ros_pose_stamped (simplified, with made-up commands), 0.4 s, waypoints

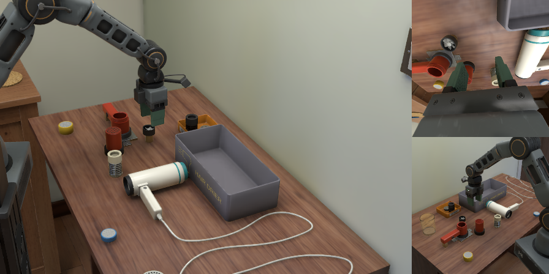R 228 -446 134, 0 0 -100, -91 -42 0, 56. Base. Camera -1198 -422 919, 85 -11 -51, -11 -99 3
pose: {position: {x: 0.2282, y: -0.4459, z: 0.1340}, orientation: {x: 0.842, y: -0.540, z: 0.002, w: 0.000}}
gripper: {position: 0.0555}
base: {forward: 0.0000, left: 0.0000, turn_left: 0.000}

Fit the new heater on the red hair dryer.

pose: {position: {x: 0.1520, y: -0.3518, z: 0.1318}, orientation: {x: 0.841, y: -0.541, z: -0.001, w: -0.001}}
